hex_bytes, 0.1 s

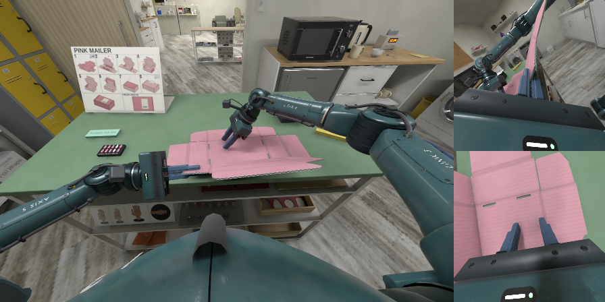R -5 408 453, -55 83 -8, -14 0 99, 40. L -78 300 228, 99 -1 12, 9 72 -69, 2. Base. Head -4 45. Camera 1288, 0 71 70, 100 0 0

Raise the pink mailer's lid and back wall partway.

83F7558167FC819808A2E83582F76C7F98177FBFFF800800800800800
